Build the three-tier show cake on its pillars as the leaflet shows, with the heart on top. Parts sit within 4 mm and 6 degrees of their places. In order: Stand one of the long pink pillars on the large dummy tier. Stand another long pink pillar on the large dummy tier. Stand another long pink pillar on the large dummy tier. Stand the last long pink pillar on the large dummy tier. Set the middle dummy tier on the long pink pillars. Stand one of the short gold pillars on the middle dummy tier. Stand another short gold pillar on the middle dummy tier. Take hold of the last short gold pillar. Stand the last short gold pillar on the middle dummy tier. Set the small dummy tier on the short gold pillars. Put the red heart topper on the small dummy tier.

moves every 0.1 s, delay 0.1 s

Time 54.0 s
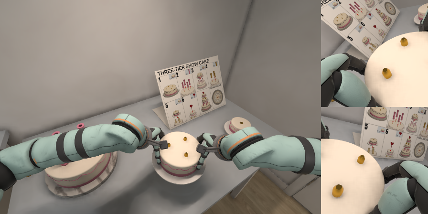C538 R530603323465594500516506599080t510491604i517588604m503580606e613558278 L501603327533594489486494401080t509508604i516411604m504414606e411574291 E500525

R488454511494497500500t503508502i501496501 L492455508494498501500
R488455510494497501500 L492455508494498501500
R489455509494497501500 L492454508494498501500
R489455510494497501500 L493454507494497501500
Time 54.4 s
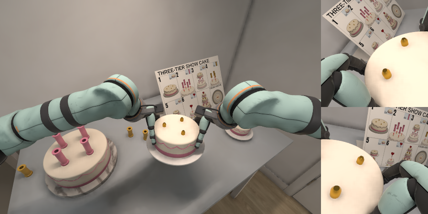C538 R526584328464593490512516598078t509492604i516586605m503579605e609547282 L497585331532593482489484402080t508508604i516412604m504414606e411559294 E500525

R489455510494497500500 L493455507494497500500t505494502i501506502m500503500
R489455509494497500500 L492455507494498500500
R488455509494497500500 L492455507494498501500
R488455510494497500500 L492455507494497501500
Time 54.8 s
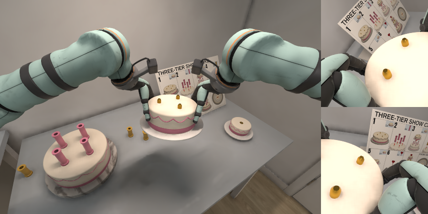C538 R522566333464591479508525596077t509493604i516586605m503579605e602537286 L493566335533591474493475403080t508508604i516412605m504416606e412545294 E500525

R489456509494498501500 L493455507494497500500
R489456509494498501500 L493455507494498500500
R489455509495497500500 L493456507494498501500
R489456509495497500500 L493456507494498501500
